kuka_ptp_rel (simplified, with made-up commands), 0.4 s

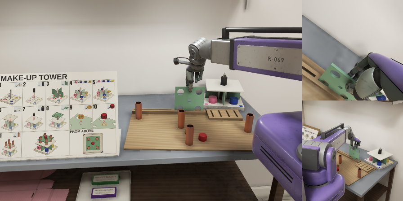R joints -22 84 74 -24 -53 41, 673 201 131, 0 0 -100, 98 -18 0, 7, tips 15 37 122, 23 61 122, 6 58 123, -9 32 78, -18 32 70. Torso joints 695. Base. Camera -376 524 538, 91 -13 -39, -14 -99 -1

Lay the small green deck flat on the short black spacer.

GRIP(5.6)
SET_index({index_x 0.1, index_y -4.8, index_z -0.8})
